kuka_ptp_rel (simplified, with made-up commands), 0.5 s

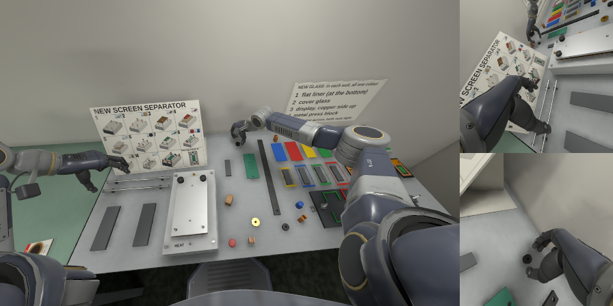R joints 28 77 -98 63 75 -40 11, 646 -106 47, 0 0 -100, 87 49 0, 44, tips 15 17 124, 24 76 125, 6 76 125, -10 41 66, -22 39 59. L joints 85 55 -57 101 85 -99 -44, 393 360 173, 0 0 -100, -65 76 0, 86, tips 15 4 125, 23 -97 126, 7 -97 125, -10 -40 66, -22 -39 60. Torso joints 568. Base. Head -6 52. Camera 109 -7 622, 62 -6 -79, -10 -99 0

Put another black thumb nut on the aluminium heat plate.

R: PTP_REL {A1 -0.21, A2 -0.31, A3 0.16, A4 -0.55, A5 0.31, A6 -0.02, A7 -0.61}
R: GRIP(44.4)
L: GRIP(86.0)
